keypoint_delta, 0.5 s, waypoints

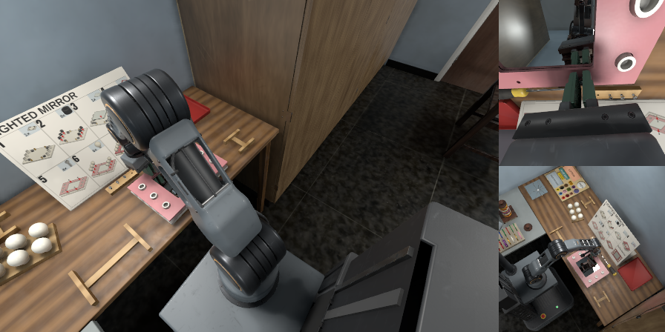R -345 622 457, 0 100 0, -47 0 -88, 7. Base. Head -55 53. Camera 1454, 0 80 61, 100 0 0

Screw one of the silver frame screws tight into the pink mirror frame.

R500499500509501512490500488 E500500
